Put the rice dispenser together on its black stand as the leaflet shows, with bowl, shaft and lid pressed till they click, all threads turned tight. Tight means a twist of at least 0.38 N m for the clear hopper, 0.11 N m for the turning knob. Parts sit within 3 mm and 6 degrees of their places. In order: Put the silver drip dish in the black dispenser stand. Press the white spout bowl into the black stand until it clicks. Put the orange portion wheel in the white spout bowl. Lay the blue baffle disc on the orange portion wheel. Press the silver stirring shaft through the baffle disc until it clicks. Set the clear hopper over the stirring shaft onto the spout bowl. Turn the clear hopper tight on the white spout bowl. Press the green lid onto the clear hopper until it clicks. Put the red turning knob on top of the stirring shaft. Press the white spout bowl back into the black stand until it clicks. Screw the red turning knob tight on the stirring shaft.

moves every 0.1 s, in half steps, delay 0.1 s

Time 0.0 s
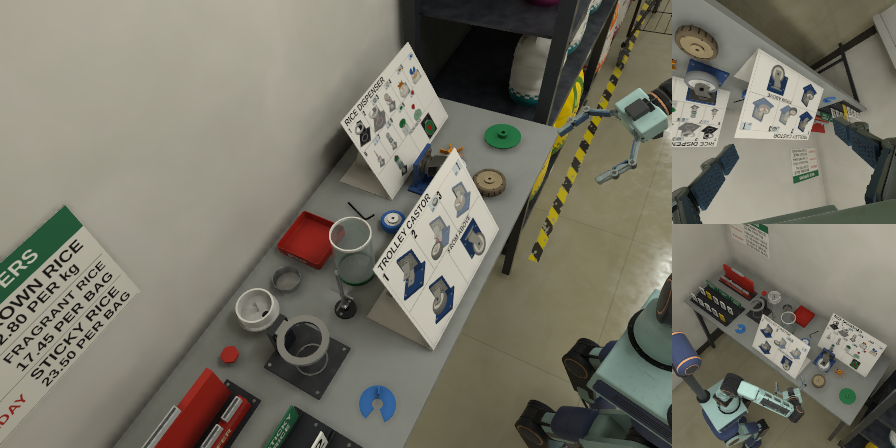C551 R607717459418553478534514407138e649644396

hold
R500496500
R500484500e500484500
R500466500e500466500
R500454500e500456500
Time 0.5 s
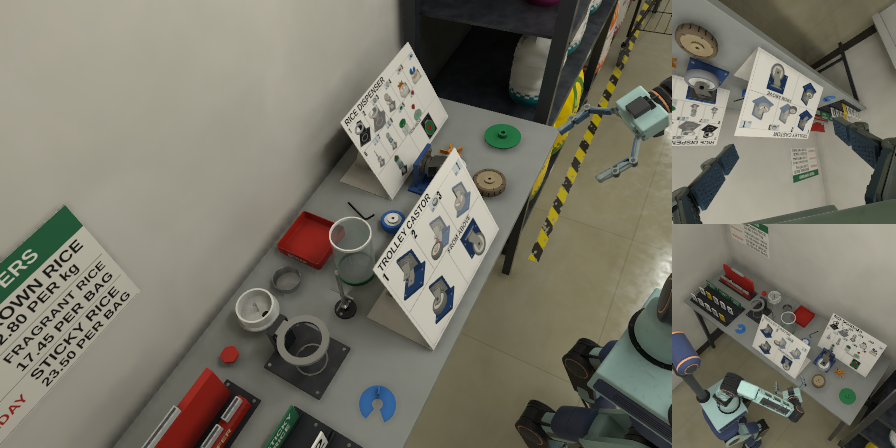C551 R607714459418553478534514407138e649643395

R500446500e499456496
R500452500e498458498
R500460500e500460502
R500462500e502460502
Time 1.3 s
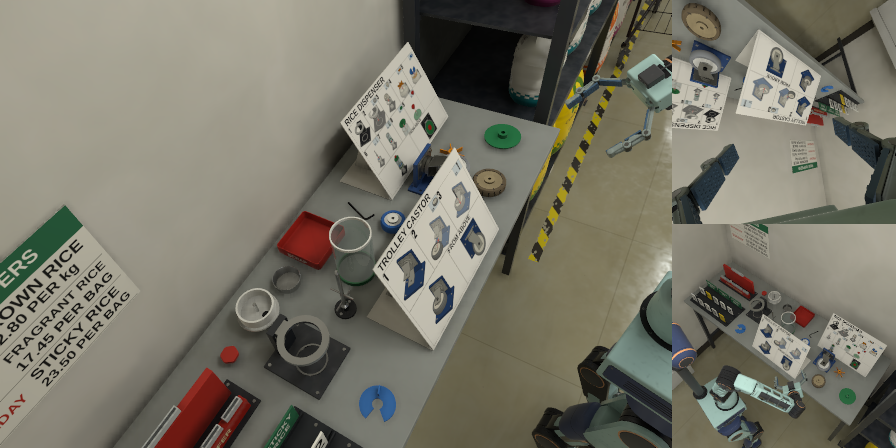C551 R607695459418553479534515407138e649624395

R500488500
hold
hold
hold
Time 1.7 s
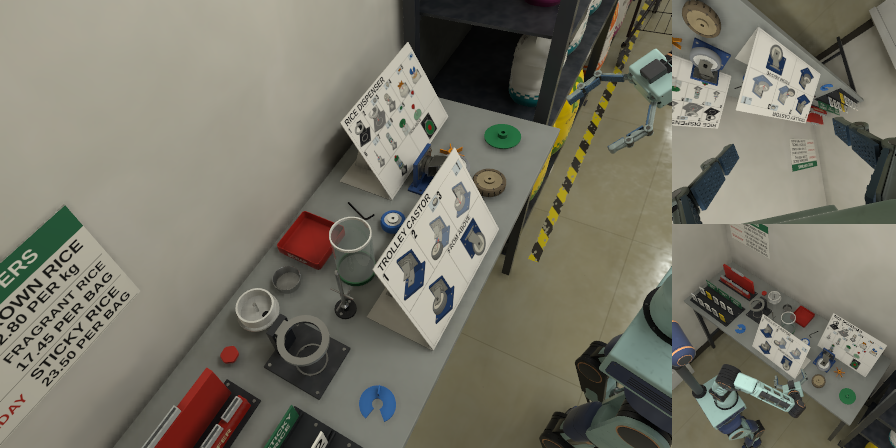C551 R607693459418553478534514407138e649620396

hold
B501500501
R500500500 B508498505
B520495512
B534491521
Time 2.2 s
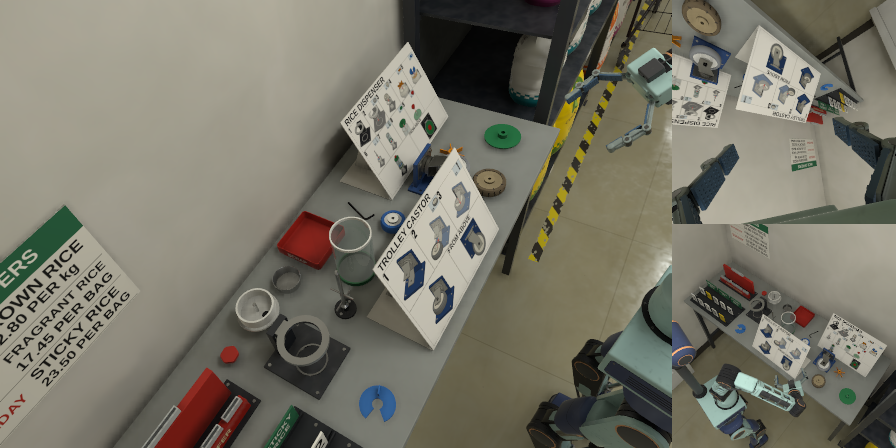C551 R605693460418553478535515407138e648620397

B546489528
B554487533
B559487536
B560487537
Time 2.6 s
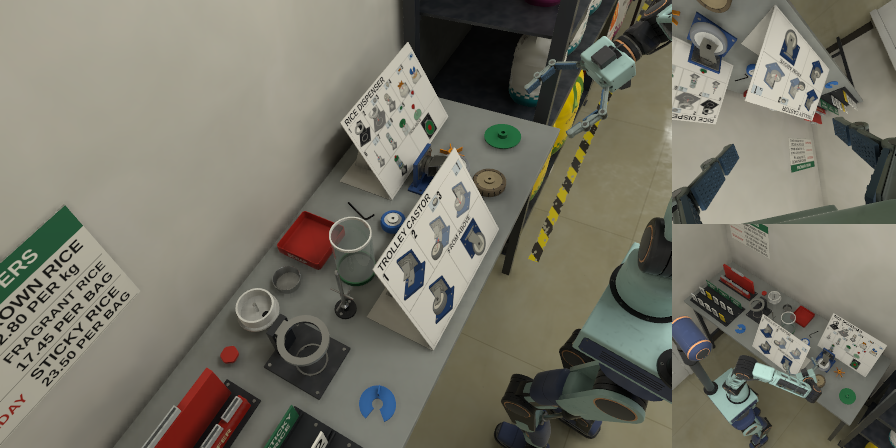C551 R585693474421553471543515411138e636620413

B556487535
B551488532
B543490527
B531493520
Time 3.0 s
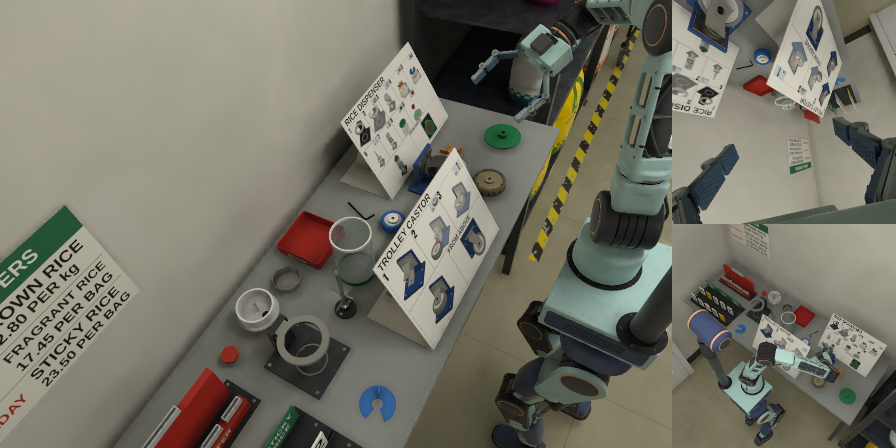C551 R560693489424553462552514416138e616620433

B518496511
hold
hold
hold
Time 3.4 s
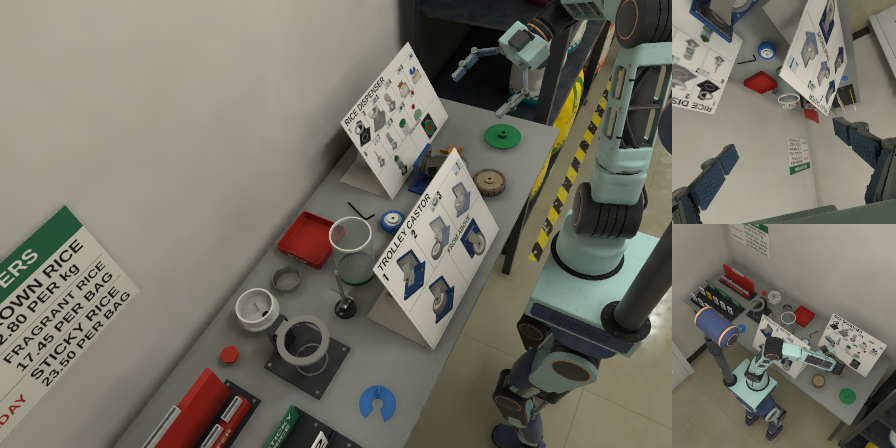C551 R552693492425553460554514417138e608620440

hold
hold
hold
hold
hold
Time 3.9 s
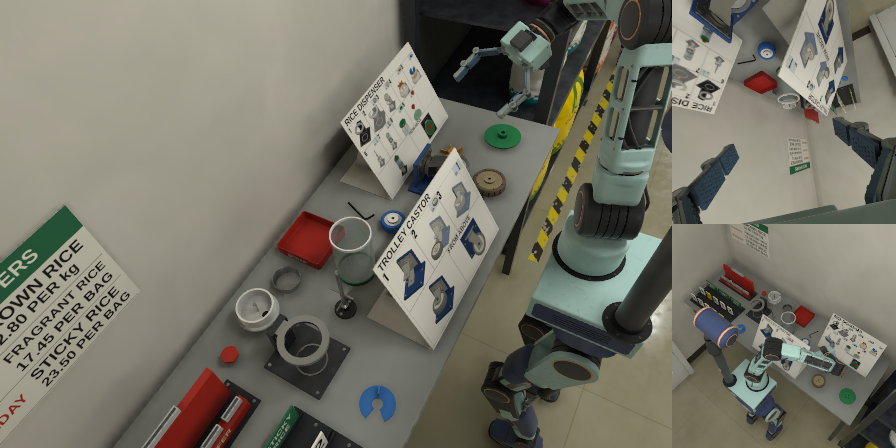C551 R553693491425553460554514417138e609620439

R496502501504496501500
R487506503508492502500
R476512507515484505500
R467518512523476507500
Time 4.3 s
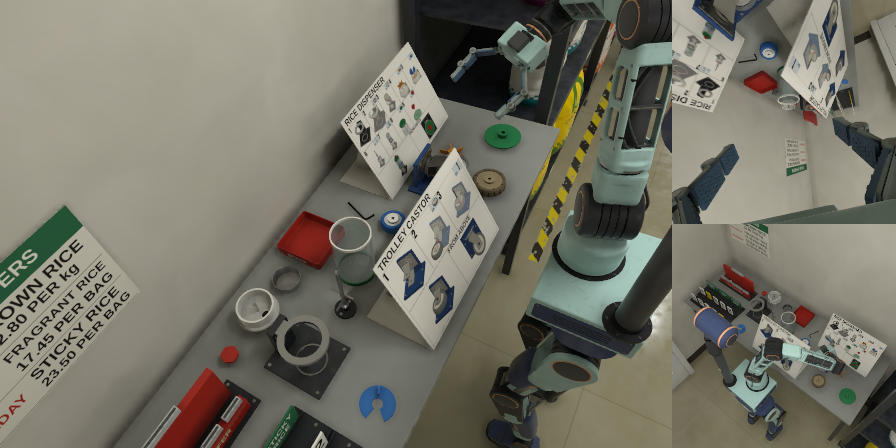C551 R551694492426554460557518420138e608620440

R454524513529470510500
R442528513534464513500e478516538
R430532512540456516500e467520542
R418538510545450519500e464522546
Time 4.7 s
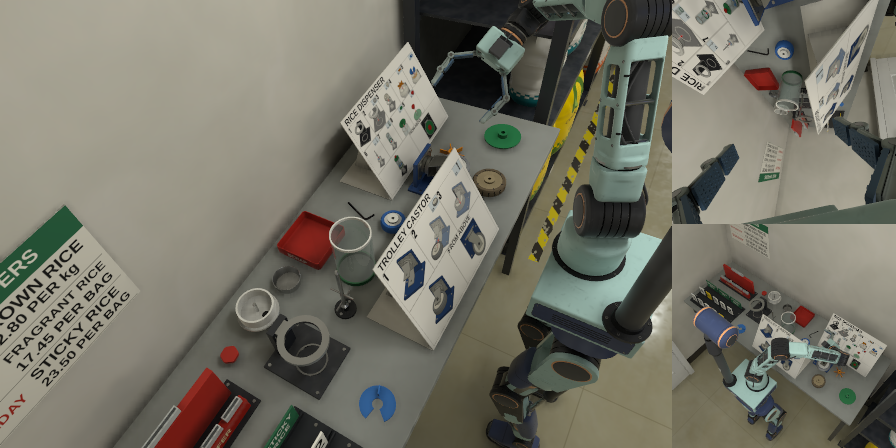C551 R540699495433558454572540444138e606623448

R405542507548444524500e458526546
R394546501552440527500e450532547
R381550494555436532500e442536543
R373552484554432536500e433538539
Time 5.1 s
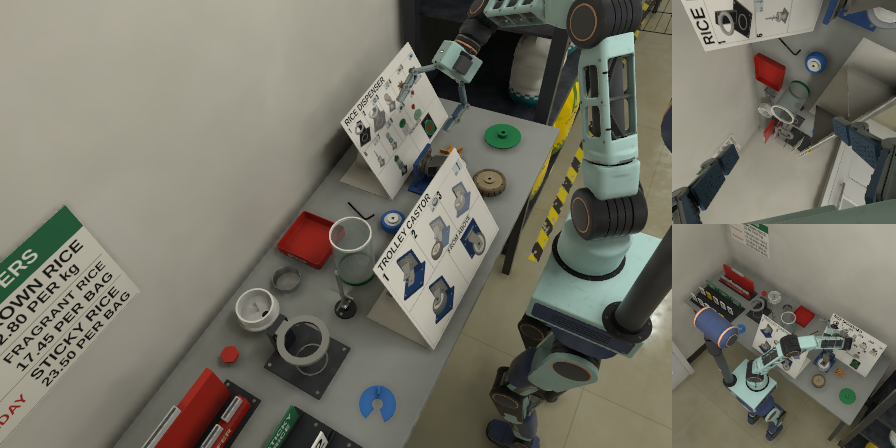C551 R519709496443564448576565498138e596629459

R365554472553430539500e424542533
R359556461553430541500e419544524
R359556449550430543500e415546517
R358558438550428545500e412548509
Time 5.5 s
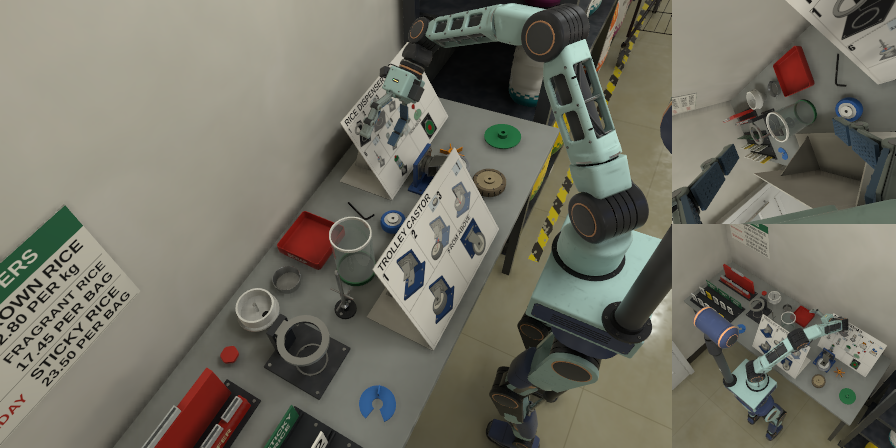C551 R489721489453569445538572559138e580639467

R361558429546430546500e412550500
R368556418544432546500e414550491
R379552414540436543500e420548484
R388550410536442542500e425544476
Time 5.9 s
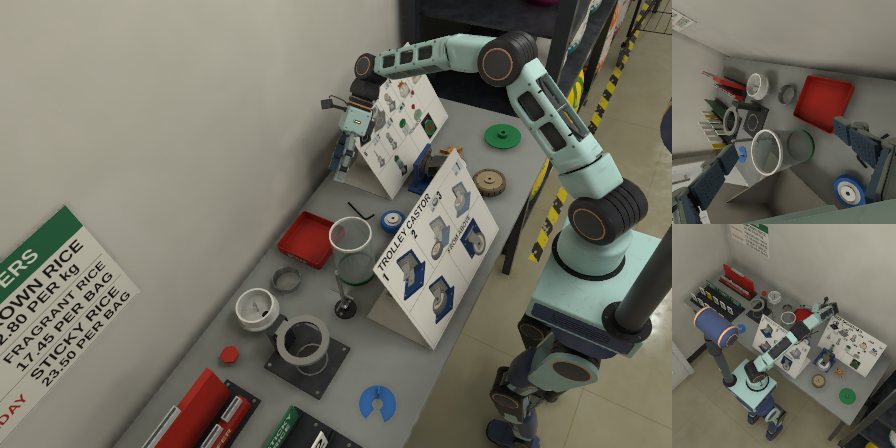C551 R460733473459573445476550583138e560651468

R402546412531448539500e434540474
R417540416528452534500e442538472
R430536422524458531500e451534472
R441532431521464529500e459528473
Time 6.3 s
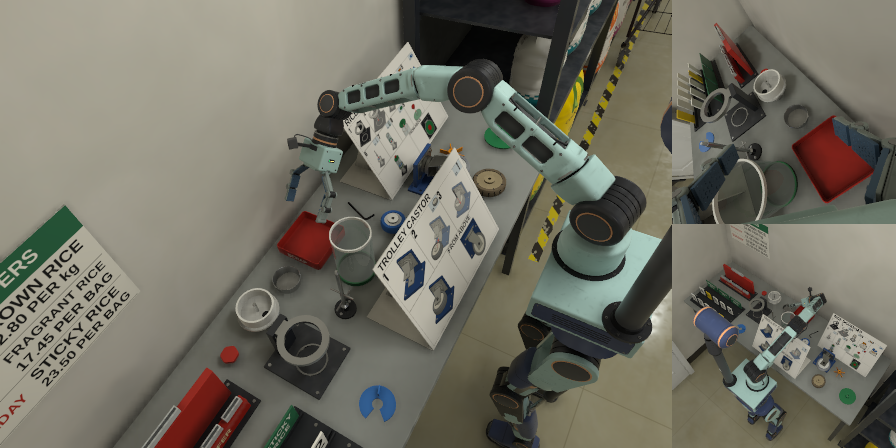C551 R440743455462574445434519572138e544661462

R454524444516472522500
R468518459511480515500
R479510473506488509500
R492506488503496505500
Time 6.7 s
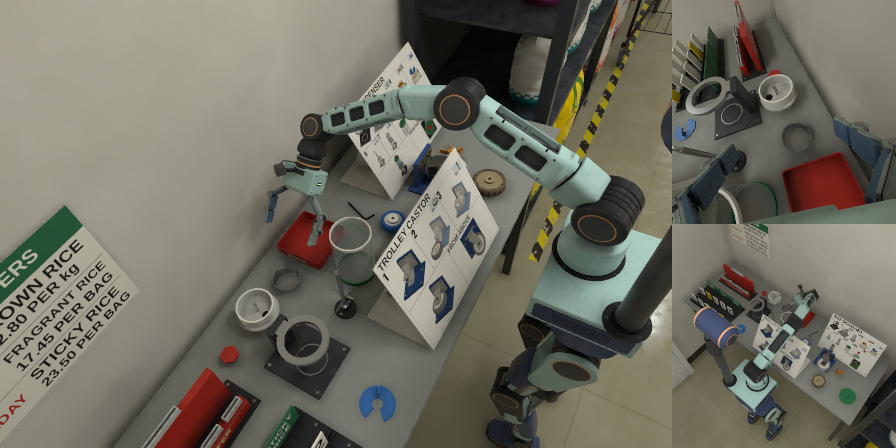C551 R430748443463575445419502558138e536668457

R498500498
hold
R500500500
hold
R499508494500500500460
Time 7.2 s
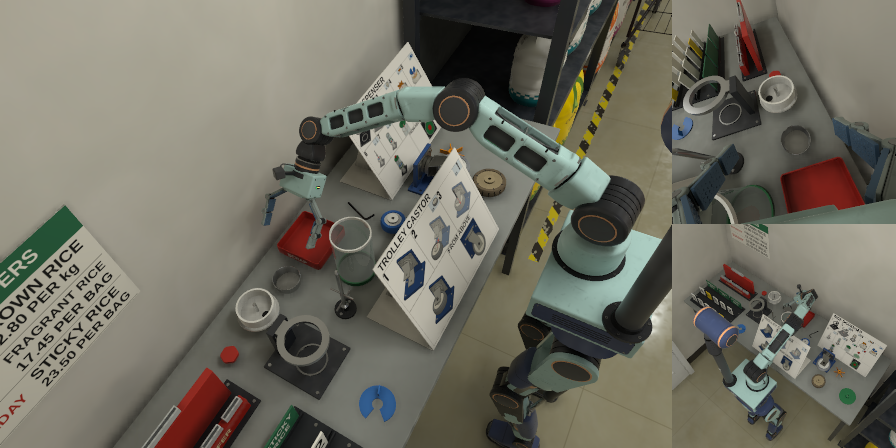C551 R430748443462575445418500557138e536668457

R496520481500500500460
R489536465500500500460
R483550454
R477564450
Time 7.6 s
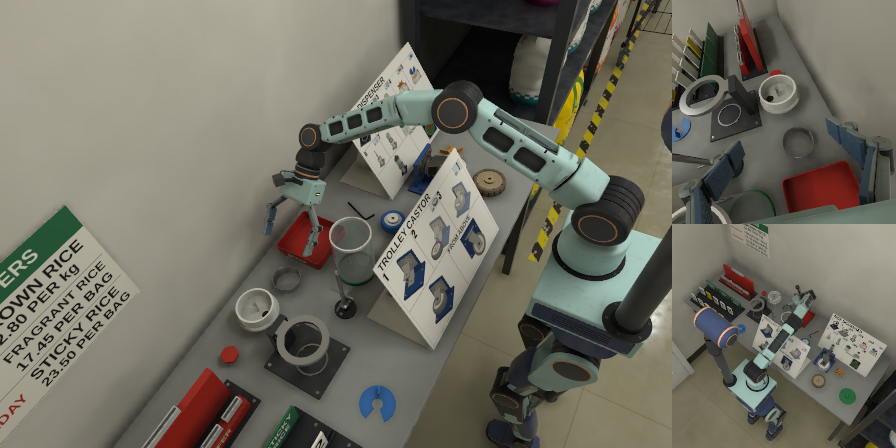C551 R429752439462574445418500557118e535669456

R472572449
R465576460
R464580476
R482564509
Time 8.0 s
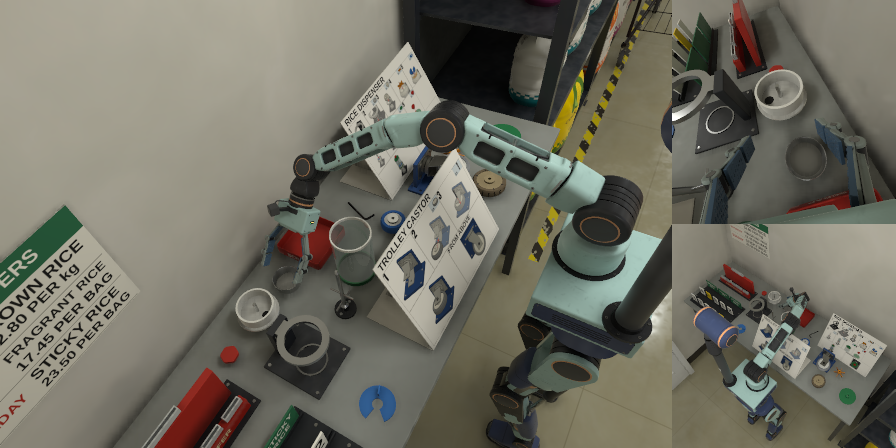C551 R423767428462575445418500557098e528680452

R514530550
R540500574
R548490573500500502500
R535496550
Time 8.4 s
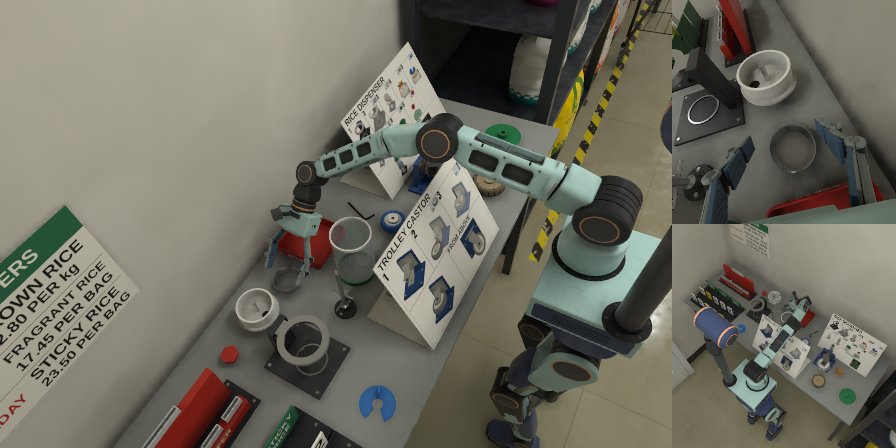C551 R424776436462574445418500557098e528686456

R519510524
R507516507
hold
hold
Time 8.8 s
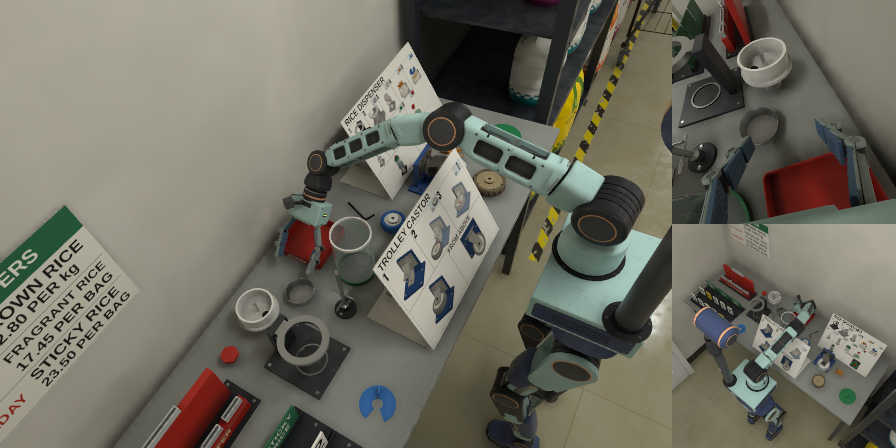C551 R429777443462574445418500557098e531685460

hold
hold
R493496482498500500460
R486490467494500499460
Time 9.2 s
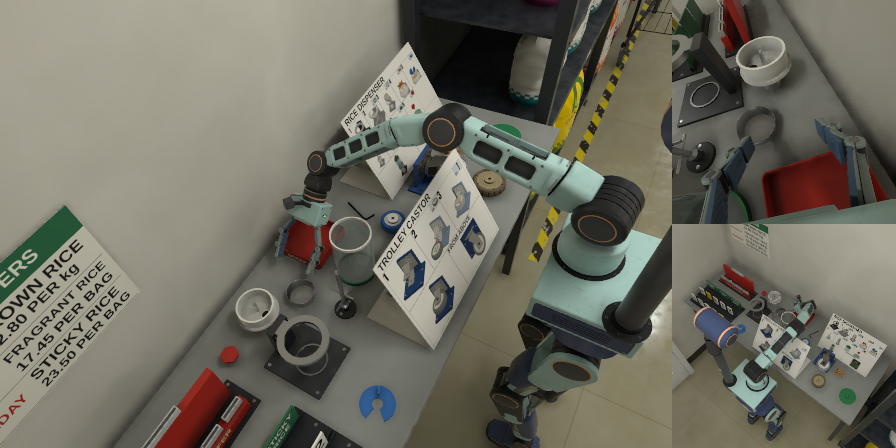C551 R429777443462574445418500557097e531686460

R479486465490502500460
R478486477484502501460
R505494505482502500460
R534504525484500499460
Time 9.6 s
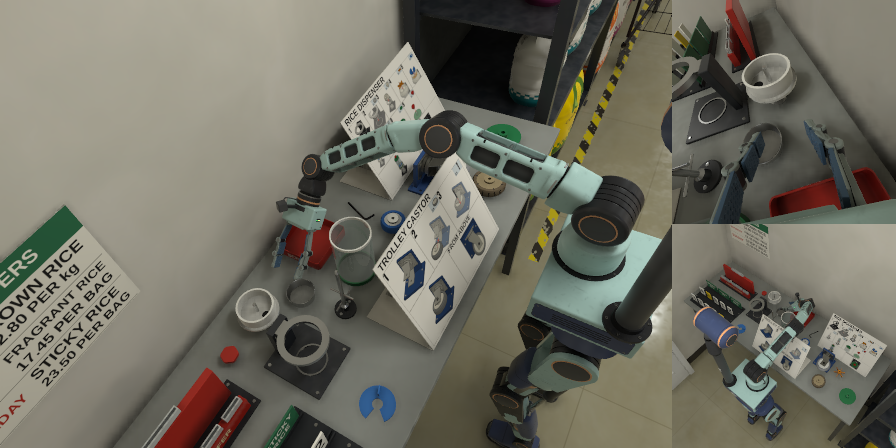C551 R425774437461569439418505558060e529689459

R529512518488500500471
R509520496492500500500
R496518489
hold
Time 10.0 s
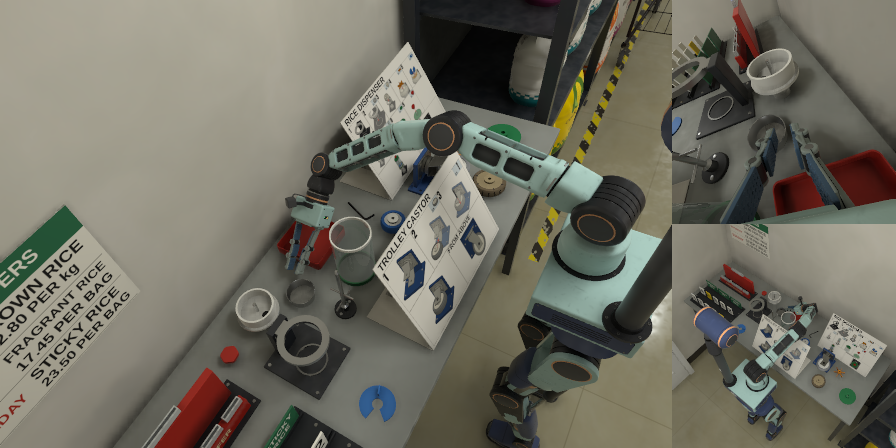C551 R430777439462564433419510557024e532693464

R502500500
hold
hold
R494510491
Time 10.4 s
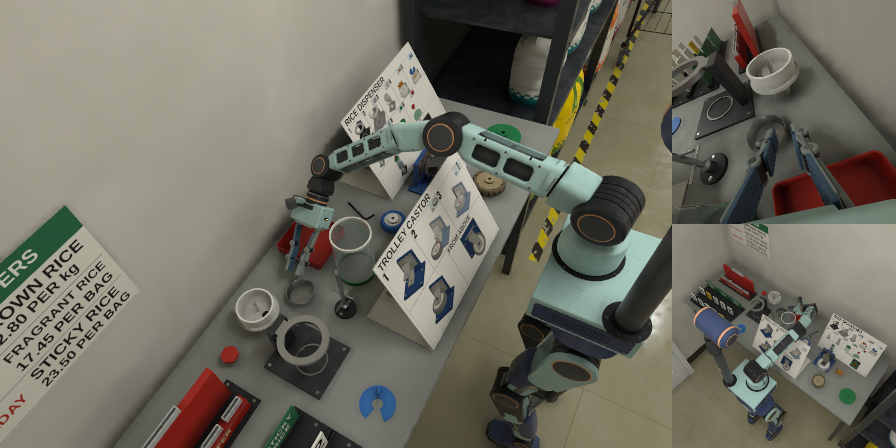C551 R430778439461564433419510557023e532693463

R486522479
R484530470
R483528472
R486524477
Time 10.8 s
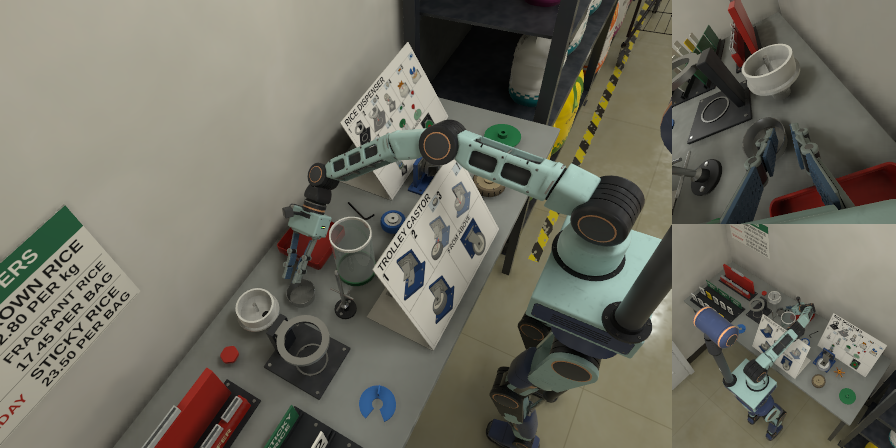C551 R427782434462564433418510557023e530697461

R488518481
R492510488
hold
hold
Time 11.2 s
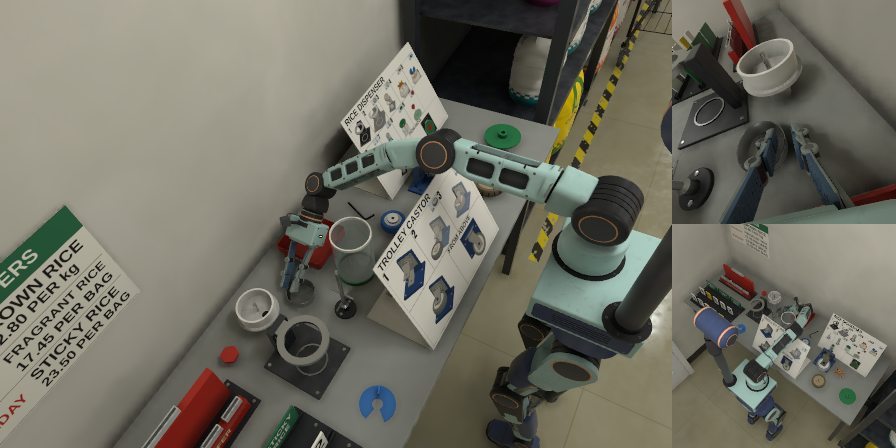C551 R425786431462564433418510557024e528701458

R502500500500500500476
hold
hold
hold
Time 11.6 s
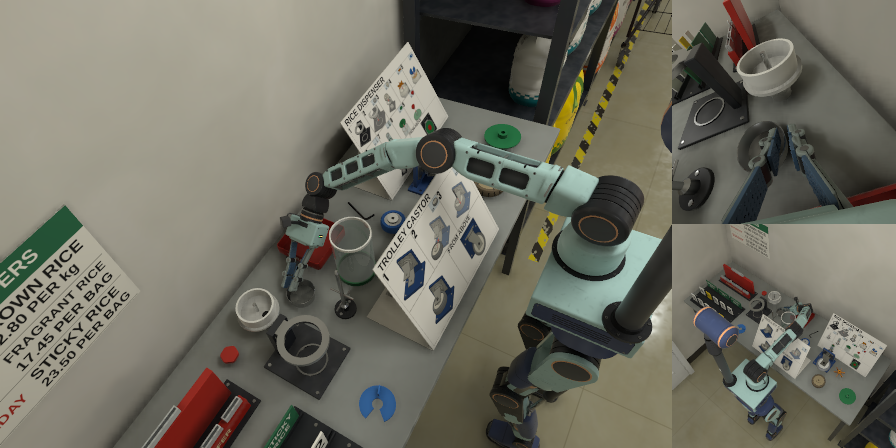C551 R425786431462564433418510557009e528701458

hold
hold
hold
hold
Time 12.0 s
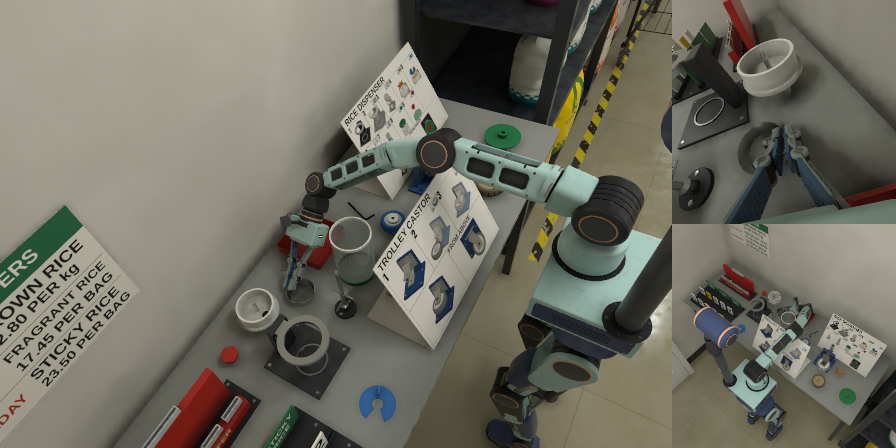C551 R425786431462564433418510557004e528701458

hold
Re509510514
Re514520523
Re519522528
Re519524524
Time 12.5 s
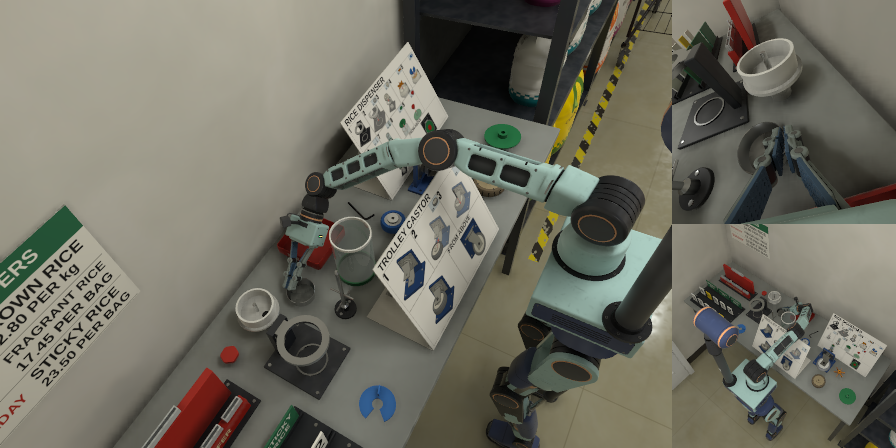C551 R425786431462564433418510557004e529703461

R498498500
Re519528526
R500498500
hold
